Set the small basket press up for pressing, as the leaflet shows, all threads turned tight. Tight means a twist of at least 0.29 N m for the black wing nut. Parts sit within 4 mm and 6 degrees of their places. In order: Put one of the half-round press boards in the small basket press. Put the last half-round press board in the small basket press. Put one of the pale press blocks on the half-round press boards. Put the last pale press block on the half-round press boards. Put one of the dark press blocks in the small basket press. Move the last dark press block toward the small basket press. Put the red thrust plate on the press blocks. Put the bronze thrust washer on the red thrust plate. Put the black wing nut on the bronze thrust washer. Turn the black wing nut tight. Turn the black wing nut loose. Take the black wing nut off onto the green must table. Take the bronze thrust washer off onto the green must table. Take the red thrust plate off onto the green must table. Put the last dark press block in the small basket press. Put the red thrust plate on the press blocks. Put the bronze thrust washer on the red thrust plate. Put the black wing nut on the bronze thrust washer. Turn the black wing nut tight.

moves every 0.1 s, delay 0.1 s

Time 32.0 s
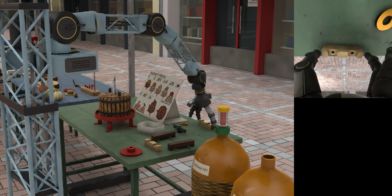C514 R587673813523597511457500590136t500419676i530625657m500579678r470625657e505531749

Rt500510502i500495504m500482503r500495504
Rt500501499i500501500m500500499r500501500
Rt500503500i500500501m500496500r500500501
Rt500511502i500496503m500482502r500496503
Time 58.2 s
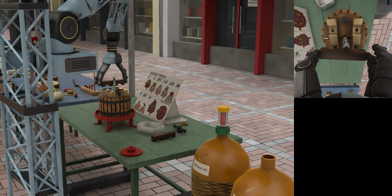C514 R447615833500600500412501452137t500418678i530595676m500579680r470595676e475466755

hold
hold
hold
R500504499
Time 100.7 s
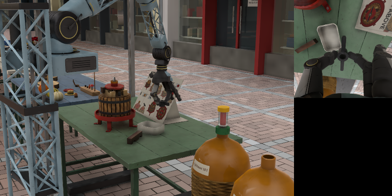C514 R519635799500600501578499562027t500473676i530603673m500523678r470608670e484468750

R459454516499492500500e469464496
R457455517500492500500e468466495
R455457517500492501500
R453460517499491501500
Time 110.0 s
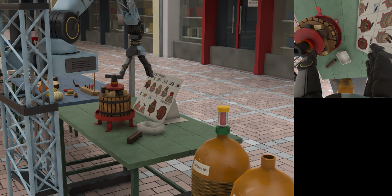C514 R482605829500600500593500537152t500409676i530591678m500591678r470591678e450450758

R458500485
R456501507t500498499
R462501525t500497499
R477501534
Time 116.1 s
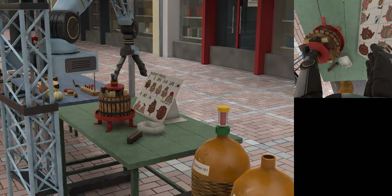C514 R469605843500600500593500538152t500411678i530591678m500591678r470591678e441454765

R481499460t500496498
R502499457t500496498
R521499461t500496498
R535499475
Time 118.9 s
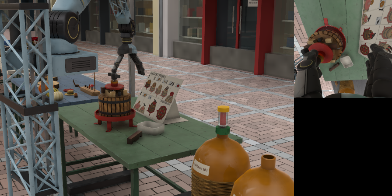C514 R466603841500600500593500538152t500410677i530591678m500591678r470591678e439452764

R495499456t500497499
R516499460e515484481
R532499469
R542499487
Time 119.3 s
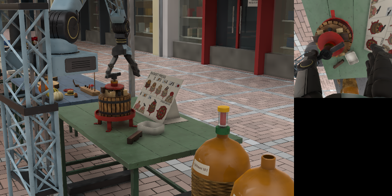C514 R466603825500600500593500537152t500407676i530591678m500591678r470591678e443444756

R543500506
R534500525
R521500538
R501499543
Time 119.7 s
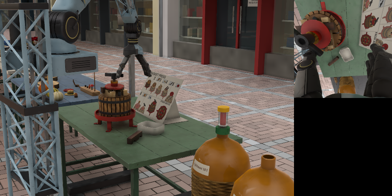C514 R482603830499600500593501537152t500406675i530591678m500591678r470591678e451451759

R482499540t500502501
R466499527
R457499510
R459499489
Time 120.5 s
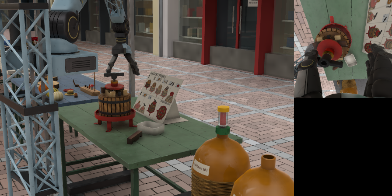C514 R461602832500600500593500537152t500409676i530591678m500591678r470591678e439446759

R512500479t500498499
R511500487
R509499491
R506499496
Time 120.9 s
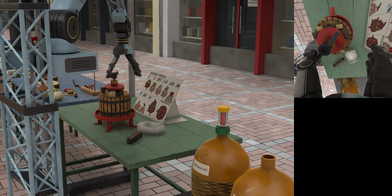C514 R465602824500600500593500537152t500406675i530591678m500591678r470591678e441444756

hold
Rt500501500
R500500500
Rt500501501
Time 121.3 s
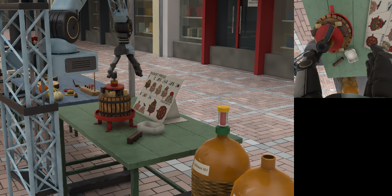C514 R467602823500600500593500537152t500406675i530591678m500591678r470591678e442444756

R496499500500503500500t500501501
R491499501500508500500
R483499502500514500500
R478498502500520500500
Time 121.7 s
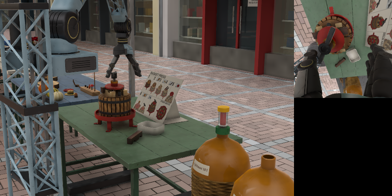C514 R463602824499600500597501526152t500407676i530591678m500591678r470591678e438443757

R476497502500521499500
R477498501500520499500
R481499501500517500500
R487499502500512500500
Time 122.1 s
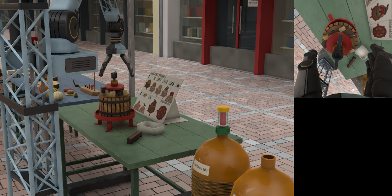C514 R453601824500600500600500496152t500407676i530591678m500591678r470591678e428442758

R494499501500506500500
hold
hold
hold
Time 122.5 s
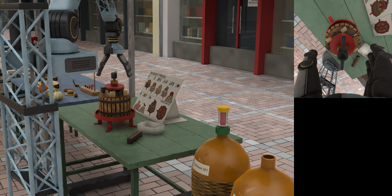C514 R451601825500600500600500491152t500407676i530591678m500591678r470591678e426442758

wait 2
Ri500504498r500503498
Ri500514493r500514493
Ri500522488r500517491
Rr500523487
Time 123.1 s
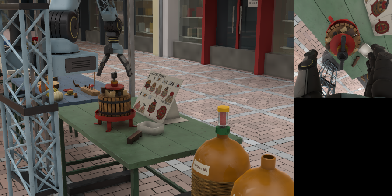C514 R451601825500600500600500491152t500407676i530595676m500591678r470595676e426442758

Ri500516489r500516489
Ri500515489r500515489
Rr500505496
hold
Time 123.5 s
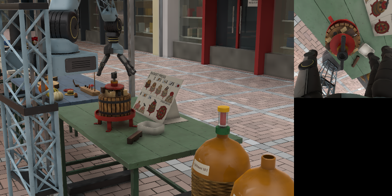C514 R451601825500600500600500491152t500407676i530621660m500591678r470618663e426442758

Rt500501500m500499500r500505495
Rt500505500m500495500
R499500499t500508500m500492500
R499500499500501500500t500510499m500491499
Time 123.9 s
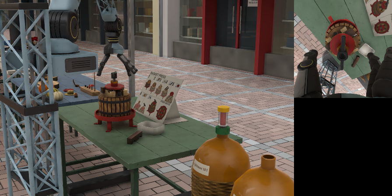C514 R451601825500600500600500491152t500411677i530624657m500587679r470623658e426442758

Rt500510499m500490499
Rt500509499m500490499
Rt500507500m500490500
Rt500506500m500490500
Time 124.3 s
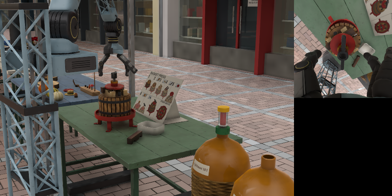C514 R451601825500600500599500490127t500423676i530624657m500573678r470624657e426442758

Rt500506500m500490500
Rt500507500m500489500
Rt500508500m500489500
Rt500508499m500489500
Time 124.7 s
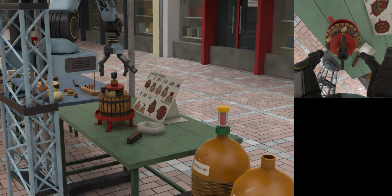C514 R451601825500600500599500490107t500430676i530624657m500561678r470624657e426442758

Rt500508499m500489500
Rt500509500m500488500
Rt500509500m500488500
Rt500509500m500488500
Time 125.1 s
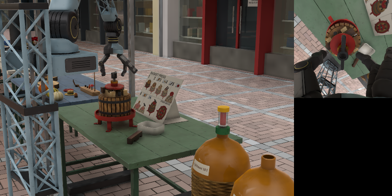C514 R451601825500600500599500490088t500438676i530624657m500549678r470624657e426442758

Rt500509500m500488500
Rt500509500m500488500
Rt500510500m500488500
Rt500511500m500489500
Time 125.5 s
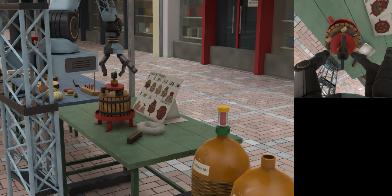C514 R451601825500600500599500490063t500448676i530624657m500534678r470624657e426442758

Rt500512500m500490500
Rt500512500m500495500
Rt500512500m500501500
Rt500512500
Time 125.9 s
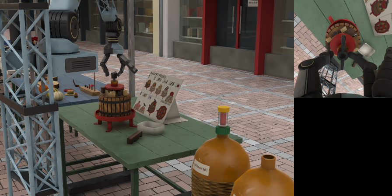C514 R451601825500600500599500490041t500461676i530624657m500525679r470624657e426442758

Rt500512500
Rt500501500m500495499
Rt500505497i500496503m500483494r500496503
Rt500514494i500493506m500470488r500494505
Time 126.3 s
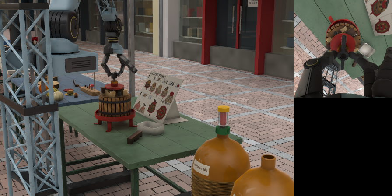C514 R451601825500600500599500490031t500471676i530624657m500526678r470624657e426442758

Rt500521491i500493506m500463483r500492506
Ri500492506m500465484r500492506
Rt500522492i500492506m500464484r500492506
Ri500492506r500492505
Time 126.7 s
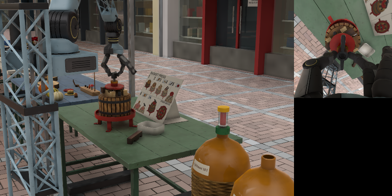C514 R451601825500600500599500490027t500472675i530615665m500523677r470615664e426442758

R499499500500496500500i500492505m500464483r500492505
R499499500500491500500i500492505r500492505
R499499500500482501500
R500499500500472501500i500493504r500494504
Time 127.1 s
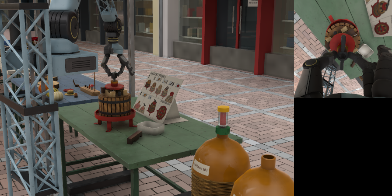C514 R451601825500600500600500499027t500472675i530605671m500523678r470606670e428442758

R499499500500463501500r500493504
R499499500500457501500r500493504
R499499500500455501500i500497501r500493503
R499499500500454501500
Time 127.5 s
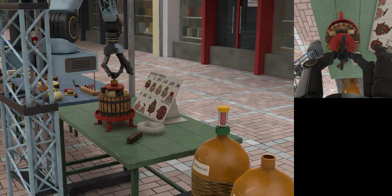C514 R451601825500600500584500554027t500472675i530600674m500523677r470598675e436441756

R499499500500454501500i500498501
R499499499500454501500i500497501e527502492
R499499499500455501500
R499499499500457501500
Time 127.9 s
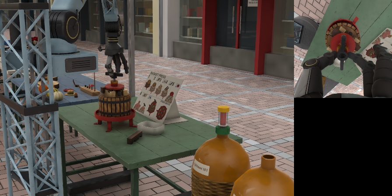C514 R451601825500600500538500592027t500472675i530597675m500523677r470594676e444442754

R499498499500461500500
R499498499500467500500
R500497499499476500500
R500496499499486501500
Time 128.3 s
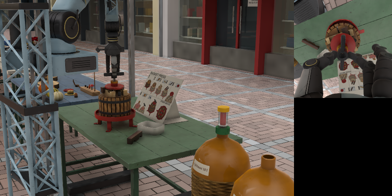C514 R451601825500600501475500597027t500472675i530595676m500523678r470594676e453443751

R500493499500494501500
R501490500
R500487500
R500485500
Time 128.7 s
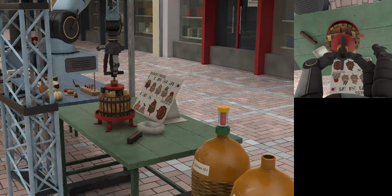C514 R451598825500600500467500594027t500472675i530595676m500522678r470594676e454442748

R500488500
hold
R500498500
hold
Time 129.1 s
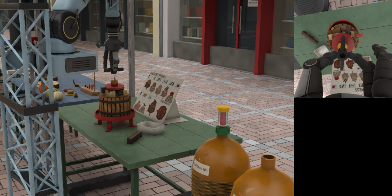C514 R451594825500600500467500594027t500472675i530595676m500522678r470594676e454440747

hold
R498495502
R495492506
R488494517
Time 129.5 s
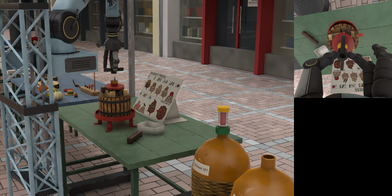C514 R450593826500600500467500594027t500472675i530595676m500522678r470594676e453440747

R481499529500501500500
R472506540500502500500
R466511547500503499500
R465516549500503499500
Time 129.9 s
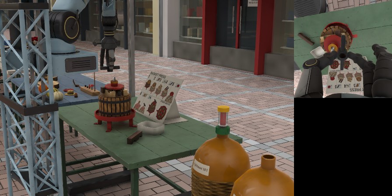C514 R441594839499600500469500595027t500472675i530595676m500522678r470594676e447448758

R465521550500503500500
R466526548501503500500e482542536
R468530546501503500500
R470536542501503500500
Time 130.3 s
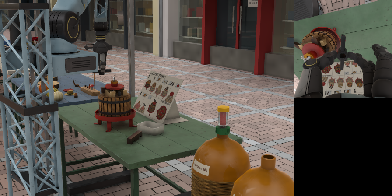C514 R426604861500600499473501596027t500472675i530595676m500522678r470594676e439467774

R472541539502503500500
R475547535502504499500
R478551530501504499500
R483556523501504500500
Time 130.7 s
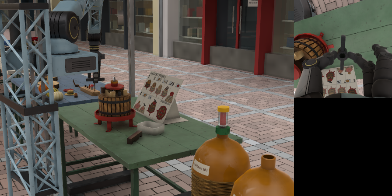C514 R414623877500600499479501598027t500472675i530595676m500522678r470594676e428491787

R489560516502504500500
R495562508502504500500
R499562500502504500500
R505557494501504500500
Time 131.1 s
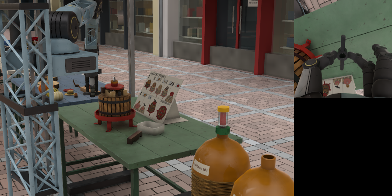C514 R409649884500600499485501599027t500472675i530595676m500522678r470594676e423515793

R508549490501504500500
R506536491
R504525494
R503517497501501500500
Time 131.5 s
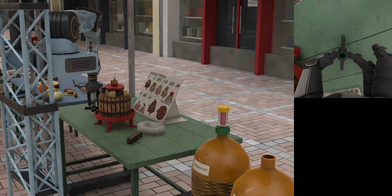C514 R411667881500600499489501599027t500472675i530595676m500522678r470594676e423525793

R502513498
R500507499
hold
hold
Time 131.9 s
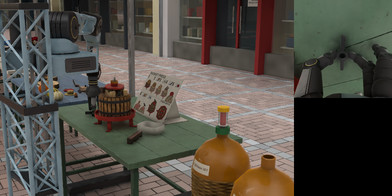C514 R412673880500600500490500600027t500472675i530595676m500522677r470594676e423530793

hold
Rt500517494m500472488
R500500500t500506498m500490497
Rt500499500m500500501
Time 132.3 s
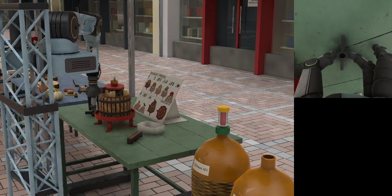C514 R412674880500600500490500600027t500472675i530595676m500522678r470594676e423530793

Rm500501500
hold
Rt500500499m500501500
Rt500498500i500502499m500503500r500502499
Rt500493500i500511494m500510500r500511495
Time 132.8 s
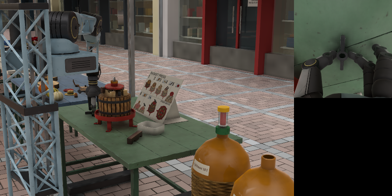C514 R412674880500600500490500600032t500469675i530595676m500525678r470594676e423530793

Rt500487501i500519489m500513500r500516491
Rt500491501i500520488r500520488
Rt500495501i500517488m500505500r500518488
Rt500501500i500511492r500514490
